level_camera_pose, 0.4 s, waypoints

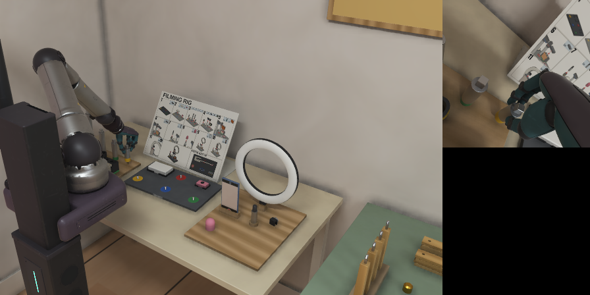R -388 955 1749, 0 100 0, 54 0 84, 17, tips 14 30 125, 24 61 126, 6 62 126, -10 40 59, -21 39 54. Base. Camera 1781, 1 47 88, 100 -2 0
R403739687500600500554500584017t500500500i500500500m500500500r500500500l500500500 B500500500

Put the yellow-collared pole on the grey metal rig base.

R403735687500600500554500584002t504521493i497487495m500490495r500501498l500501498
